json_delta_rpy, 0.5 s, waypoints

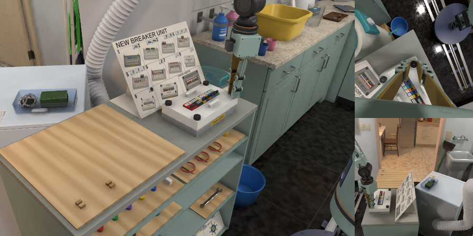R 612 38 927, 0 0 -100, -81 59 0, 23. Base. Camera 84 1038 1511, 52 -65 -55, -75 -66 6

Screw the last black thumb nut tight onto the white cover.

{"arm": {"position": {"x": 0.0, "y": -0.2, "z": 0.0}, "rotation": {"roll": -0.1, "pitch": 0.0, "yaw": -34.3}, "grip": 0.07}, "base": {"forward": 0.0, "left": -0.1, "turn_left": 0.0}}
